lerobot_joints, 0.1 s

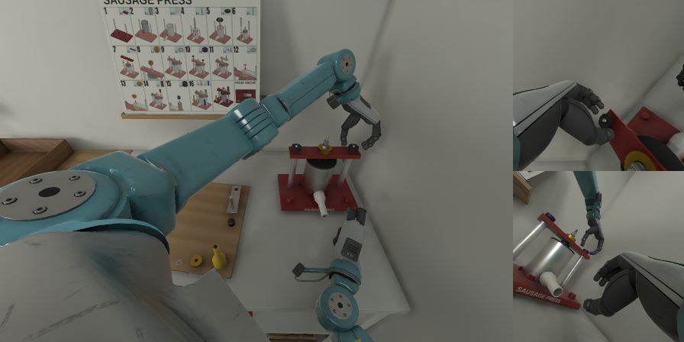R joints 26 -1 -66 83 -74 -47 98, 497 129 84, 77 34 -54, 55 6 83, 40, tips 15 19 124, 21 74 125, 4 74 125. L joints 81 21 -36 41 68 -82 -45, 661 234 209, -1 0 -100, -61 79 1, 42, tips 15 -18 124, 24 -76 125, 6 -75 125. Torso joints 351. Base. Head 47 42. Camera 110 61 554, 50 54 -67, 74 -68 0
{"right_j1.pos": 26.0, "right_j2.pos": -1.1, "right_j3.pos": -66.0, "right_j4.pos": 83.5, "right_j5.pos": -74.4, "right_j6.pos": -47.5, "right_j7.pos": 97.8, "right_grip.pos": 42, "right_thumb_x.pos": 15.4, "right_thumb_y.pos": 19.3, "right_thumb_z.pos": 124.0, "right_index_x.pos": 21.2, "right_index_y.pos": 74.5, "right_index_z.pos": 125.0, "right_middle_x.pos": 4.0, "right_middle_y.pos": 73.9, "right_middle_z.pos": 124.9, "left_j1.pos": 80.7, "left_j2.pos": 20.8, "left_j3.pos": -35.8, "left_j4.pos": 40.9, "left_j5.pos": 68.3, "left_j6.pos": -81.8, "left_j7.pos": -44.8, "left_grip.pos": 44, "left_thumb_x.pos": 15.4, "left_thumb_y.pos": -18.3, "left_thumb_z.pos": 124.2, "left_index_x.pos": 24.1, "left_index_y.pos": -75.7, "left_index_z.pos": 125.1, "left_middle_x.pos": 6.4, "left_middle_y.pos": -75.4, "left_middle_z.pos": 125.0, "t1.pos": 351.4, "forward.pos": 0.0, "left.pos": 0.0, "turn_left.pos": 0.0, "pan.pos": 47.4, "tilt.pos": 42.4}

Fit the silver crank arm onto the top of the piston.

{"right_j1.pos": 26.0, "right_j2.pos": -1.2, "right_j3.pos": -66.0, "right_j4.pos": 83.4, "right_j5.pos": -74.4, "right_j6.pos": -47.5, "right_j7.pos": 97.8, "right_grip.pos": 42, "right_thumb_x.pos": 15.5, "right_thumb_y.pos": 19.0, "right_thumb_z.pos": 124.0, "right_index_x.pos": 21.1, "right_index_y.pos": 74.5, "right_index_z.pos": 125.0, "right_middle_x.pos": 4.0, "right_middle_y.pos": 74.1, "right_middle_z.pos": 125.0, "left_j1.pos": 78.5, "left_j2.pos": 23.7, "left_j3.pos": -35.1, "left_j4.pos": 49.9, "left_j5.pos": 68.5, "left_j6.pos": -84.4, "left_j7.pos": -39.6, "left_grip.pos": 46, "left_thumb_x.pos": 15.5, "left_thumb_y.pos": -17.0, "left_thumb_z.pos": 124.2, "left_index_x.pos": 24.0, "left_index_y.pos": -75.6, "left_index_z.pos": 125.1, "left_middle_x.pos": 6.4, "left_middle_y.pos": -75.5, "left_middle_z.pos": 125.0, "t1.pos": 351.4, "forward.pos": 0.1, "left.pos": 0.0, "turn_left.pos": 0.0, "pan.pos": 47.3, "tilt.pos": 42.4}
